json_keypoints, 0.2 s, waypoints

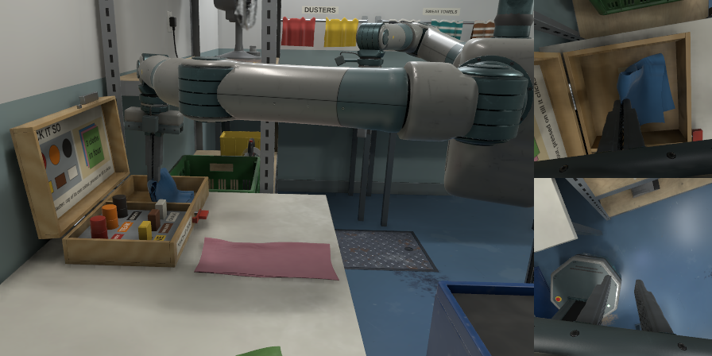R 389 -250 158, 0 0 -100, 0 -100 0, 40. L 781 197 80, 7 3 -100, -90 -44 -7, 3. Base. Camera 40 1006 426, 44 -84 -31, -88 -47 1
{"right": {"points": [389.4, -250.0, 277.6, 389.2, -219.4, 157.7, 389.5, -279.8, 157.6]}, "left": {"points": [772.8, 193.4, 200.1, 770.3, 192.3, 79.6, 791.0, 202.5, 81.3]}, "base": [0.0, 0.0, 0.000]}

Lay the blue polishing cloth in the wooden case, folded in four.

{"right": {"points": [389.2, -249.9, 277.7, 389.0, -219.3, 157.9, 389.2, -279.7, 157.6]}, "left": {"points": [784.8, 199.4, 187.0, 783.2, 198.4, 66.5, 804.3, 208.7, 68.4]}}
